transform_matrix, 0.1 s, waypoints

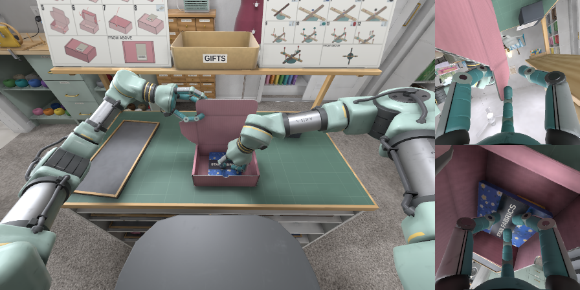R 485 -47 45, 25 25 -94, -96 19 -21, 26, tips 0 -23 146, 15 9 143, -20 11 146. L 573 52 244, -1 -96 -28, 97 5 -22, 44, tips 0 31 146, 26 -16 146, -26 -14 146. Base. Head 0 46. Camera 105 1 545, 69 0 -72, 0 -100 0
right matrix: -0.130 -0.959 0.250 0.485 -0.949 0.194 0.248 -0.047 -0.287 -0.205 -0.936 0.045; gripper: 0.026; thumb: 0.000 -0.023 0.146; index: 0.015 0.009 0.143; middle: -0.020 0.011 0.146
left matrix: -0.229 0.973 -0.014 0.573 0.276 0.051 -0.960 0.052 -0.933 -0.223 -0.281 0.244; gripper: 0.044; thumb: 0.000 0.031 0.146; index: 0.026 -0.016 0.146; middle: -0.026 -0.014 0.146
base: 0.000 0.000 0.000
head: 0.001 0.803

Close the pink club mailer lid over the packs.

right matrix: -0.138 -0.961 0.240 0.481 -0.950 0.197 0.241 -0.051 -0.279 -0.194 -0.940 0.030; gripper: 0.057; index: 0.057 0.031 0.149; middle: -0.019 0.011 0.146
left matrix: 0.110 0.990 0.089 0.558 0.292 0.053 -0.955 0.052 -0.950 0.131 -0.283 0.248; gripper: 0.033; thumb: 0.000 0.025 0.144; index: 0.017 -0.010 0.143; middle: -0.017 -0.010 0.143
head: 0.002 0.803
